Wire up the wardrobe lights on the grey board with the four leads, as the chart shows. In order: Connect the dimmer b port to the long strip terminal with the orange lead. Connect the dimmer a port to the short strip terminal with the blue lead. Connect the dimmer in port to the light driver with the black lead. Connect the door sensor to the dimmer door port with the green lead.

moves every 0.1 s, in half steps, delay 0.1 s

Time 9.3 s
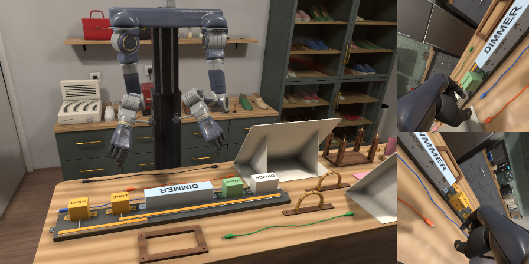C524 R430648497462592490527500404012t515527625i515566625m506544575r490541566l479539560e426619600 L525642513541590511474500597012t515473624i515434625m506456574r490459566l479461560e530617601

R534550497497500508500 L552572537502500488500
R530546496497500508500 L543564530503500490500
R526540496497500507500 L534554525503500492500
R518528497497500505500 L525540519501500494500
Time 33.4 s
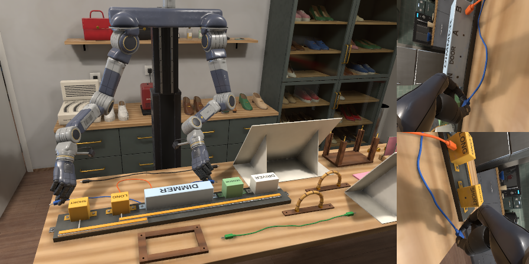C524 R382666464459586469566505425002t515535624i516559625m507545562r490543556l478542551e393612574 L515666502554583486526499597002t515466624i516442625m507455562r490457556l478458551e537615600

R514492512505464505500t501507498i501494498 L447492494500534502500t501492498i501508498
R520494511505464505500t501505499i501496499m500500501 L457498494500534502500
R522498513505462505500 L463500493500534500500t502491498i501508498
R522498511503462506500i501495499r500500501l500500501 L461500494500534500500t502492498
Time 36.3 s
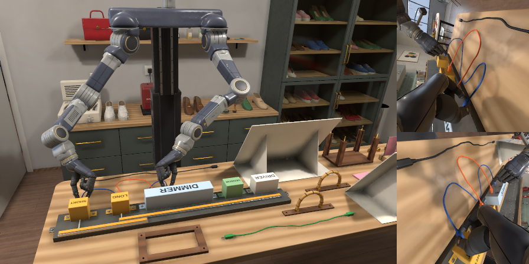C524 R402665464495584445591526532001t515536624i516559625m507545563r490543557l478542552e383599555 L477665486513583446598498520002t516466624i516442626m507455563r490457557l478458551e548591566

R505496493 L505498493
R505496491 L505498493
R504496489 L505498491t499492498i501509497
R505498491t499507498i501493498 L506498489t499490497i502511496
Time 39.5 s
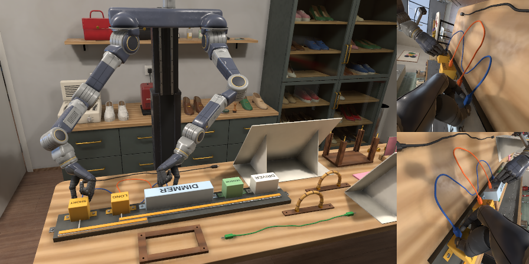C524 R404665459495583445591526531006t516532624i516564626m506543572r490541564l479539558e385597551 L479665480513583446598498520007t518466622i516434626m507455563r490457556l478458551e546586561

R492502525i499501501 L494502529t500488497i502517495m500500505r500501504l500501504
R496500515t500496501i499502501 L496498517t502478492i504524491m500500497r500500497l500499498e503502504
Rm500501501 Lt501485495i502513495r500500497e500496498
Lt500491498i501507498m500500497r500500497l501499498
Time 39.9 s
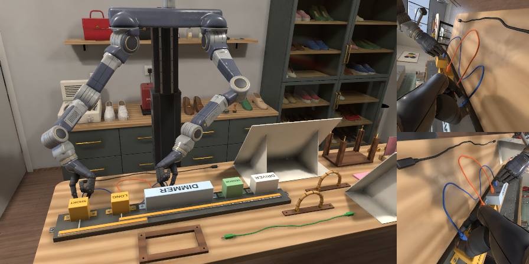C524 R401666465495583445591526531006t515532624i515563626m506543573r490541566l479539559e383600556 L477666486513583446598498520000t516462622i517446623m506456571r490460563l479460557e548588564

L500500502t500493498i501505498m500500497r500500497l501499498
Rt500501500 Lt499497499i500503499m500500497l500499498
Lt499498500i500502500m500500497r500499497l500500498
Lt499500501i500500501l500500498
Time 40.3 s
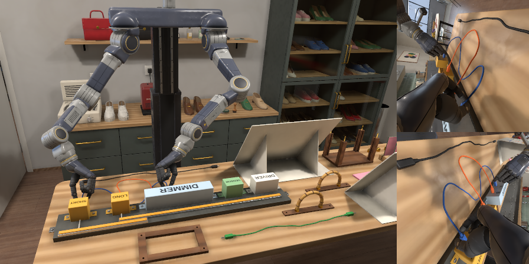C524 R401666465495583445591526531007t515531624i515563626m506544574r490541566l479539559e384600556 L477666486513583446598498520000t517462622i517445623m506456567r490460559l479459554e548588564

Lt499501501i500499501r499499500l500500499
Rt500504500i501495500 Lt499498500i500502500m500500502r499500502l500500502
Rt500505500i501494500 Lt500489496i502511496
Rt500505500i501494500 Lt501479492i504520491m500500501r500499501l500500501
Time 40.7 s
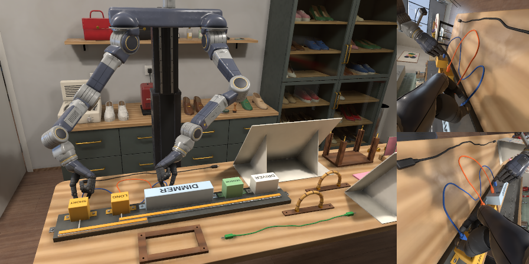C524 R401666465495583445591526531005t515532624i515562626m506544574r490541566l479539559e384600556 L477666486513583446598498520000t517463624i516444625m507456566r490459558l479459553e548588564

Rt500505500i501494500 L500498502t501475489i504523488m500499498r500499498l500500498
Rt500501499i500497499 Ll500499498
Rt500508497i501490496m500500499r500500499l500500499 Lm500499497r500499498l500499498
Rt501516494i502484493m500500497r500500497l500500497 Li504523489r500499498
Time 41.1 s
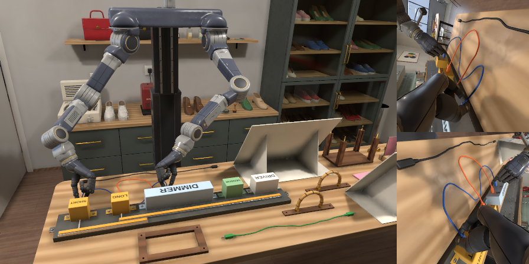C524 R401666465495583445591526531000t515536625i516557626m506544574r490541566l479539559e383600556 L477666486513583446598498520000t517461623i517446624m507455565r490458558l478459553e548588564

Rt502520492i504480491l501500497
Rm500500497r500500497 L500498500
R504496497t500511496i502488495m500500497r500500497l501501498 L503498495
R505496493t500510497i502489496m500500497l501501498 L505498491498498500500
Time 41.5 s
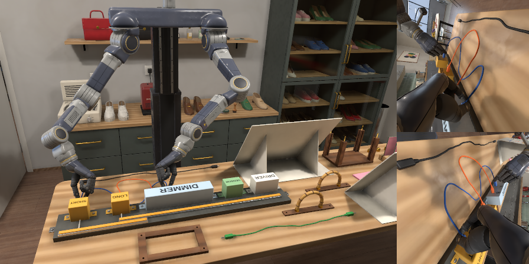C524 R401666465495583445591526531000t516539623i516554625m506544571r490540563l479539557e384600556 L477666486513583446598498520000t517461623i517446624m507455563r490457556l478458552e548588564

R504496487t500511496i502488495m500500497r500500497l500500498 L508498487
R506496483t501515495i503485494m500500497l500500498 L511498480
R507494479496498499500t500518493i503482492m500500497r500501497l500500498 L514500474
R508494475t500520492i503480491m500500497l500501498 L518498469
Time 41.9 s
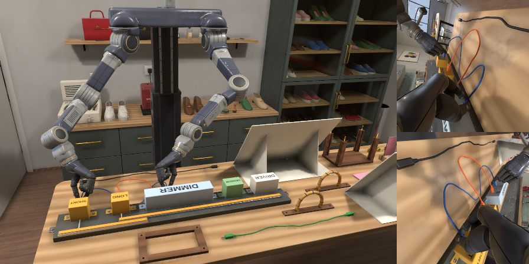C524 R402666464495584446592526531000t517539624i517554625m506544567r490540559l479540554e384599554 L477666485513584447598498520000t519461623i517446624m507455563r490457556l478458552e547587562

R509496476t500522490i502477488m500500497 L519498467496498499500t499476489i504524488m500500499l500500499
R511496476t499523489i501474486m500501498r499501498l500501499 L521498463
Rl500501499
Rr500501499 L523498464
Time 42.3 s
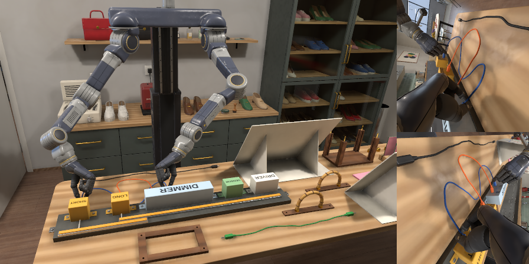C524 R402666464496584446591525532000t520542623i517552624m506544563r490542557l479541552e385598552 L476666485512584447598498519000t522461623i518446624m507455563r490457556l478458551e546586561

Ri504476488r500501499
hold
R506492475i503477488r500501500
R504494487496502501500t497514494i502485493m500500502r500499502l500499501e491498505 L522498469
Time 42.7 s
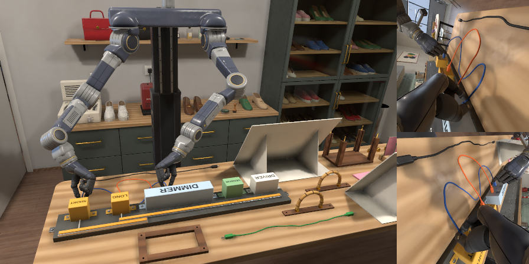C524 R402666464496584446591525532000t520542623i518551624m506545563r490543556l478542551e385598552 L476666485512584447598498519000t522461623i518446624m507455562r490457556l478458551e546585561

R500498502498502502500t495498499i499502499m500498507r500498506l500499503 L520496473
R501500506t495487501i497513501m500500508r500498508l501497506 L521494475
Rt495485501i496515501m500500506r500499507l501498507 L523494476e503492495
R502498502t496486501i497515501m500500502 L523492476e501490494
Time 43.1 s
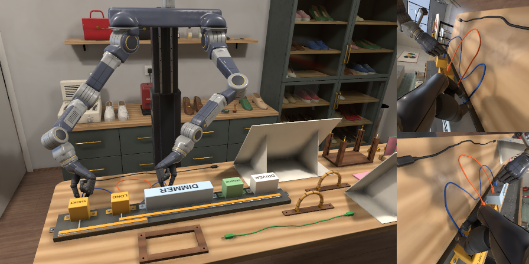C524 R402666464495583445591526532000t518537623i517555624m506544569r490541561l478540554e384598554 L477666485512584447598498519000t522461623i518446624m507455562r490457556l478458551e547586561

Rt498494501i499505500m500500502r500500502l500500502
Rt500500501i500500501m500500502 L517494479
R500500502i500498500 L516492482
Rt501502500
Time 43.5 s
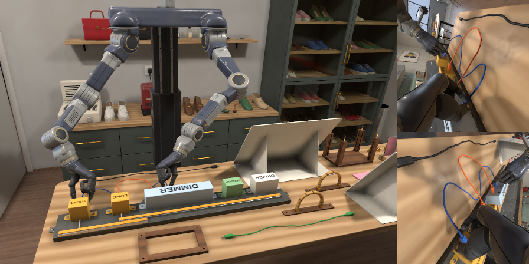C524 R402666464495583445591526531016t514525625i515568626m506544573r490540566l479539559e383598554 L477665484512584447598498520000t521461623i518446624m507455562r490457556l478458551e547585561

Rm500500501
hold
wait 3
R504500499
hold
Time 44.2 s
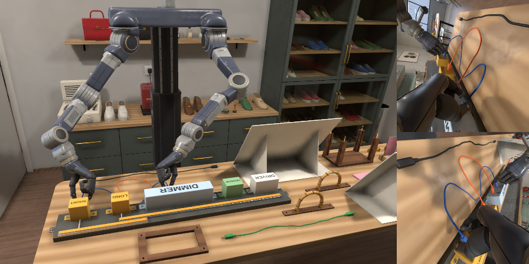C524 R402666465495583445591526531013t515527625i515567625m507544574r490540566l479539559e383598555 L477665484513584447598498520000t521461623i518446625m507455562r490457556l478458551e547585561

hold
R502498500
hold
L512494484
R502500502 L507496493498498500500t497484493i502516492m500501503r500501502l501500501
R503500504 L502496502500500500500t495499499i499501498m500502507r500501504l501502505
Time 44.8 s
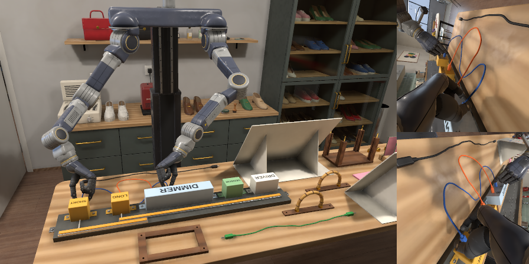C524 R402666464495583445591526531013t515527625i515567625m507544574r490540566l479539559e383598555 L477665484513584447598498520000t521461623i518446624m507455562r490457556l478458551e547585561

L499498506t494510501i495490500m500500508r500503507l501501506
R501498504498502500500 Lt494513502i492487501m500499507r500502507l501502507
R499496506 Lt494513501i495488501m500500505
R501496506500500500500 L499496506t497506501i498496501
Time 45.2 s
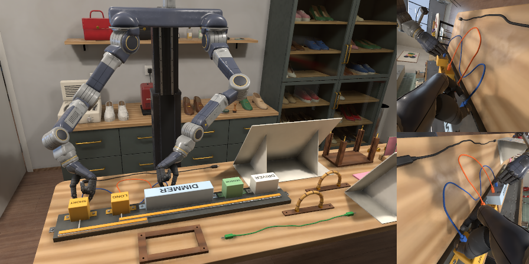C524 R402666464495583445591526531013t515527625i515567625m507544574r490540566l479539559e383599556 L478665484513584447598498520007t517469624i517437625m507456571r490460563l479460557e548585561

R501490506 L499490508t500501500r500500502
R501478506 L501480508
R499458510 L501460510
R500446512500502500500 L500446514500498500500
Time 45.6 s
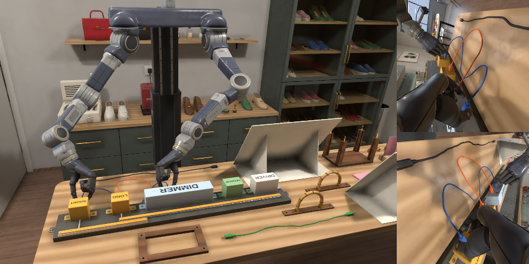C524 R402664465495583445591526531013t515527625i515567625m507544574r490540566l479539559e383599557 L477663485513584447598498520014t515474624i515433626m507457574r490460566l479461559e549585562

R500454512500510500500 L507458521502488502500t500499500
R500472512502518498500 L516478524502476502500
R499486510501526496500 L524494525500468500500e504550544
R497494508501530494500 L528502524500464500500
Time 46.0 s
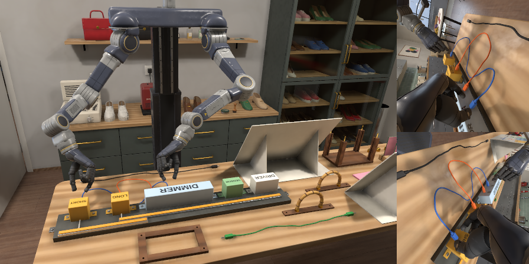C524 R401655467491584446594525524013t515527625i515567625m507544574r490540566l479539559e381600561 L479655488517584449596498529013t515473624i515433626m507457574r490460566l479461559e554589567

R499496510501532494500 L530502524500464500500
R499496510501534496500e506514525 L530502524500462500500
R497496510501534496500 L530502526500462502500
R497496510499532494500 L528504526500464502500
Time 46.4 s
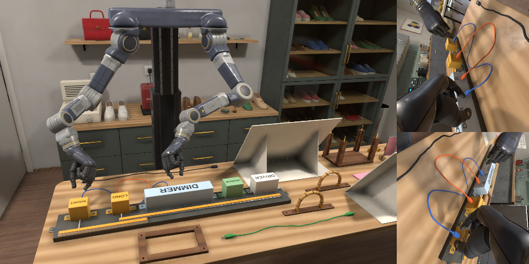C524 R400655469482585450598521501013t515527625i515567625m507544574r490540566l479539559e382604567 L486655494530585456584498554013t515473624i515433626m507457574r490460566l479461559e552600579

R498496512499532494500 L528504524502464500500
R500496512499534494500 L528504524502464500500
R497496510499534494500 L528504526500464500500
R497496510499534494500 L530504526500462500500
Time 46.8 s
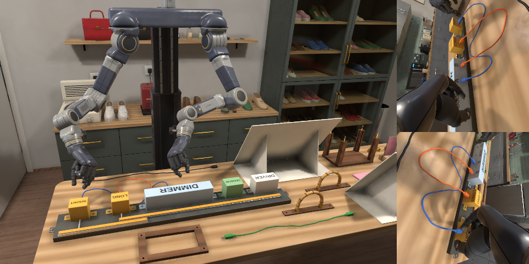C524 R399654471474586456596516476013t515527625i515567625m507544574r490540566l479539559e386609573 L492656499540586467566499575013t515473624i515433626m507457574r490460566l479461559e548607587

R498496512497534496500 L530502524500462502500e484512516
R498496512497534496500 L530504524500464502500e488510514
R498496512497534494500 L530504524500464500500e486510512
R498496512497532494500 L528504524500466500500e485508510
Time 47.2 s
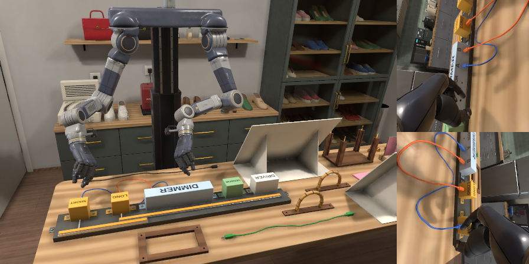C524 R398654474467587463586512451013t515527625i515567625m507544574r490540566l479539559e392613579 L499657505546587480542499591013t515473624i515433626m507457574r490460566l479461559e544611592

R496498511497528496500 L525502521500470500500
R497498510498520498500 L518502515500478500500
R499498506498510500500 L509502509500488500500
R500498502500504500500 L505500505
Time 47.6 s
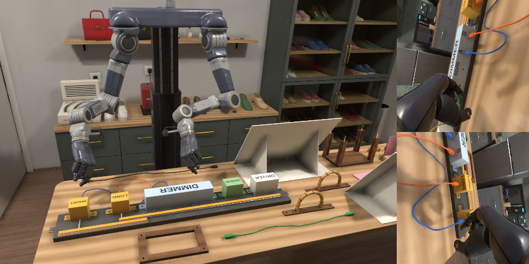C524 R397653476463587469575508434013t515527625i515567625m507544574r490540566l479539559e398615583 L504658509549587490520499598013t515473624i515433626m507457574r490460566l479461559e541613595

hold
hold
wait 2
R501498504
hold
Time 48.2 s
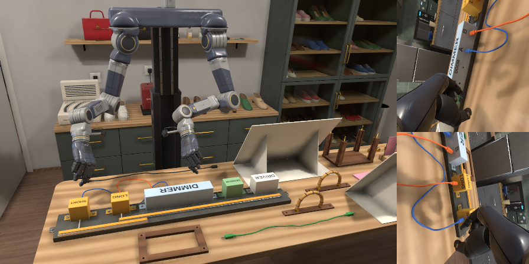C524 R397653476462587470574508433013t515527625i515567625m507544574r490540566l479539559e398616583 L505658510549587491519499598013t515473624i515433626m507457574r490460566l479461559e541613595

R501498504
hold
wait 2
B498504497
B493515488
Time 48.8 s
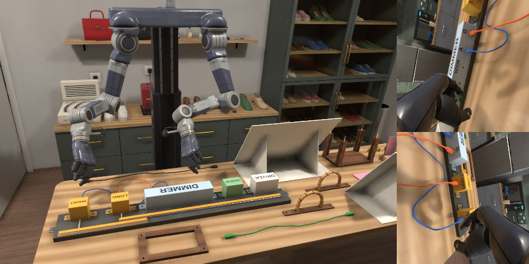C524 R397653476462587469574508433013t515527625i515567625m507544574r490540566l479539559e398616583 L505658510549587491519499598013t515473624i515433626m507457574r490460566l479461559e541613595

L503498504 B487529477
B484538471
B484537473
B488527480
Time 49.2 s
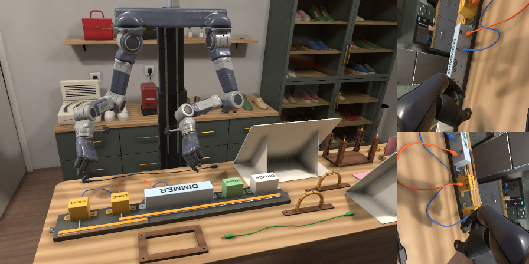C524 R397654488461588472569508428013t515527625i515567625m507544574r490540566l479539559e406616595 L506658515549587489525499597013t515473624i515433626m507457574r490460566l479461559e549613598

B495512491
hold
hold
hold
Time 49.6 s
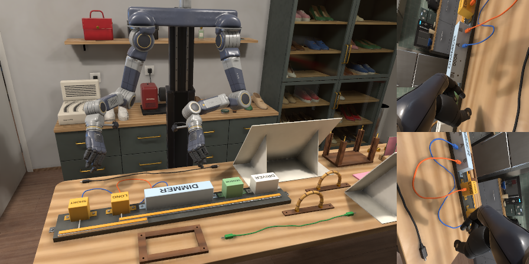C524 R400653496459587473567508426013t515527625i515567625m507544574r490540566l479539559e410615602 L510658519548587486528500596013t515473624i515433626m507457574r490460566l479461559e554613599

hold
hold
hold
hold
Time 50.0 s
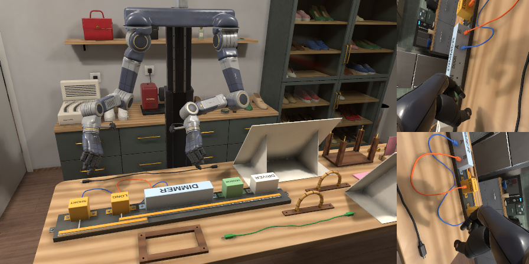C524 R399653496459587473567508426013t515527625i515567625m507544574r490540566l479539559e410616602 L509658519548587487528499596013t515473624i515433626m507457574r490460566l479461559e554613600

hold
hold
R496500509500506498500 L508500517500492500500
R494502518498514499500 L520502532500484500500
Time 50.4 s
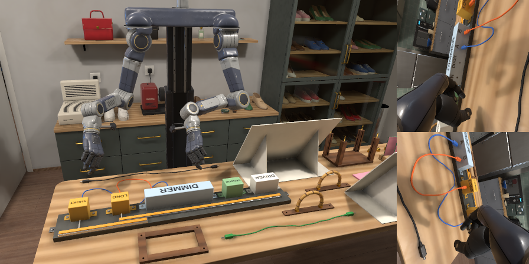C524 R398654495459587473567508426013t515527625i515567625m507544574r490540566l479539559e410616602 L509658518548587487528499596013t515473624i515433626m507457574r490460566l479461559e554613599

R492508525498520499500 L527504541499478502500
R490514525497524497500 L528506547499472502500
R487516524497526497500 L530506548500470500500
R485516524495528497500 L530508546500470500500
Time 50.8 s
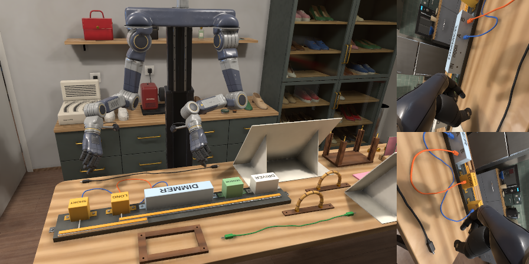C524 R396656500458588478556506417013t515527625i515567625m507544574r490540566l479539559e417618606 L514660527549587494512500599013t515473624i515433626m507457574r490460566l479461559e552616607

R487518524496528499500 L528508545500470502500
R489518523498526499500 L528508545500470502500
R491516521498524499500 L526508539500472500500
R492516516496520499500 L520508530498476500500
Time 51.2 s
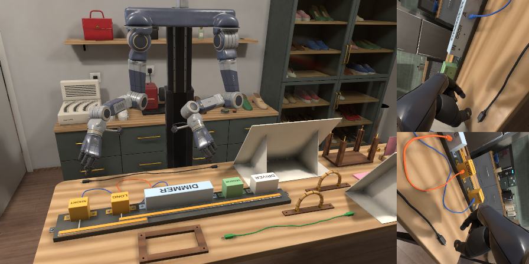C524 R393660505456588484538502407013t515527625i515567625m507544574r490540566l479539559e427619609 L520661537547588506489500599013t515473624i515433626m507457574r490460566l479461559e548618617

R495512512498514499500 L514506521500484500500
R496508509500510498500 L510504514500490500500
R499504504 L506502509
hold
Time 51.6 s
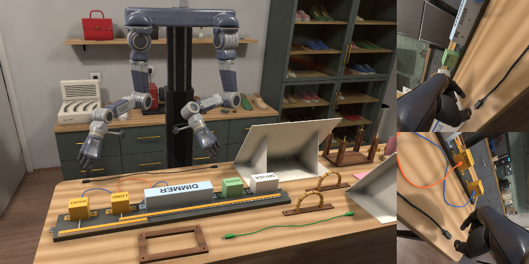C524 R392663507456589488526500403013t515527625i515567625m507544574r490540566l479539559e431619610 L523663542546588511476500597013t515473624i515433626m507457574r490460566l479461559e546619620

hold
hold
R503516503499496502500t500503499i500498499 L500518502500498500500t501497500i501505499r500500499
R506534507499494502500t500507498i501494498m500500498r500500499l500501499 L500534500t501493499i502509498m500500498r500499498l500500498
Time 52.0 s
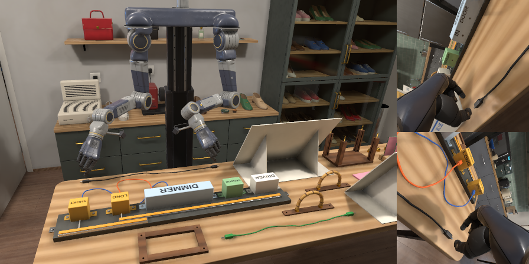C524 R392663507456589488526500403013t515527625i515567625m507544574r490540566l479539559e431619610 L523663542546588512475500597013t515473624i515433626m507457574r490460566l479461559e546619621

R504538507500494500500t500501500i500499500m499500500r500500501l500500501 L500538500t500498500i500503500m499500500r500499500l500499500
R503534505500494500500t500505499i500496500m500500499r500500499l501500500 L500534500500500500500t500494498i500506498m500500499r500500499l500500499
R501526504t501510498i501491498m500500497r500500497l501501498 L500526502t500499500i499500500m500500501r500500501l500500501e508498484
R500518502t500500501i500500501m500500501r500500501l500500501 L500518502t500500501i500499501m500500501e507498486
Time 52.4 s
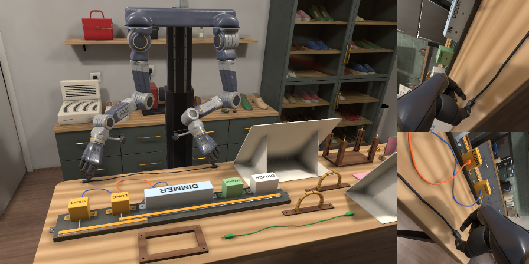C524 R392671508455588486530500405007t515531624i515563625m506544573r490540566l479539559e433619611 L523671542546588512474500597004t515468624i516440625m506457573r490460565l479461559e546619619

R500510502t500497501i500502501r500500501l500500501 L502512501t500500501i500500501e502498493
Rt501504499i501496499m500500501r499500500l500499500 L500506502t500494498i501507498m500500498r500500498l500500498e499500496
R500504502t501511497i502489497m500500497r500500497l501500497 L500504502t500501500i500499500m500500501r500501500l501500500e500500498
Lr500500501l500500501e498500499
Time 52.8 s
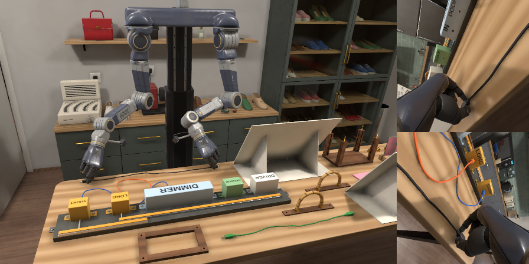C524 R392673508455588486531500405003t515534624i516561625m506544574r490540565l479539559e433619611 L523674542546588512474500597002t515466624i516441625m506457573r490460565l479461559e547618618

Rt501509497m500500497r500500497l501501497 Li499497501r500500501
Rt501510497i502488496m500500497r500500497 Lt501500500i500499500
Rt501512496i502487495m500500497l500500498 Lt501493498i501506498m500500498r500500498l500500499
Rt501513496i502485495m500500497r500500497l500500498 Lt502486496i502512496m500500497r500500497l501500497
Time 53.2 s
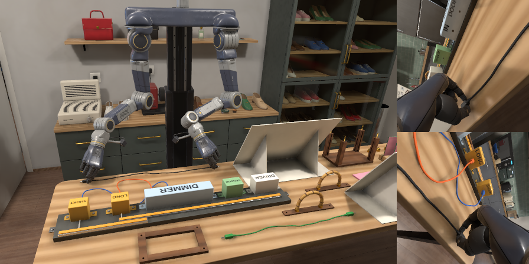C524 R392673508455588485531500405000t516537623i516559625m506544569r490540561l479540555e433619611 L523674542546588512474500597003t515467624i516441625m506457575r490460566l478461560e547618618

Rm500500497l500500498 Lt502485495i502514495m500500497r500500497
Rm500500497r500501497l500501498 Lm500500497r500500497l501499497
Li502514495m500500497r500500497
Rt502514495m500501498l500501499 Lm500500497r500500497l500500498
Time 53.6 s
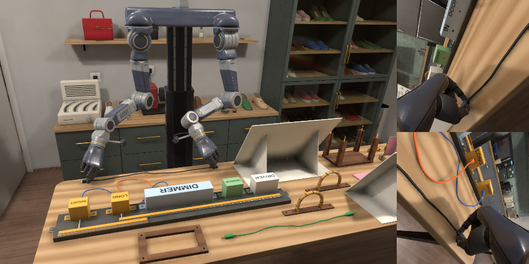C524 R392674508455588485531500405000t515537623i516559625m507544565r490540558l479540553e433619611 L523674542546588512474500597000t515464623i516442624m507457571r490460562l479460556e547618618

Rm500501498r500501499l500501499 Lm500500497r500500497l500500498
hold
R501502504500500500500 L499502504m500500497r500499497l500499498
R505492503500498500500r499501499 L499496502504502501500
R509478504500494500500 L498488500509506502500m500500497l500499498
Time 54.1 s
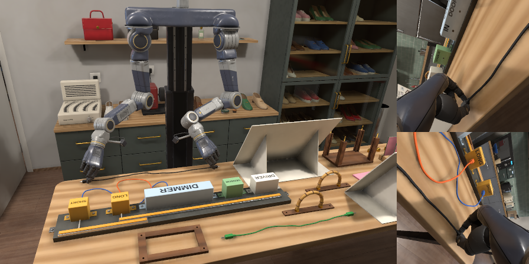C524 R392673508455588485531499405000t515537623i516559625m507545563r490542557l478541551e433619611 L523674542546588512474500597000t515464623i516442624m507456567r490460558l479460553e547618618

R516462504499488502500 L499476496513512503500t501490497i502511496r499499499
R522454505498484500500 L501470494517516504500t501495499i501506498m500499498
R532450506500480500500 L501474489521520503500t501496499i501504499r500498499
R541450508500476500500 L502480485526524504500
